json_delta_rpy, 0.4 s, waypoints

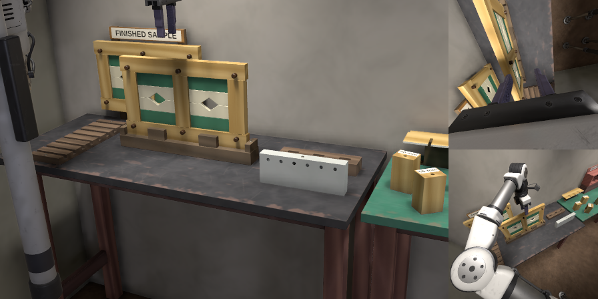R 763 -60 372, 0 0 -100, -100 -1 0, 46. Base. Camera -528 -890 630, 82 43 -37, 45 -89 -4

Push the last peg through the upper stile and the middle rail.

{"arm": {"position": {"x": 54.8, "y": 1.1, "z": -61.3}, "rotation": {"roll": 0.0, "pitch": 0.2, "yaw": -0.5}}, "base": {"forward": 0.1, "left": 0.0, "turn_left": 0.0}}
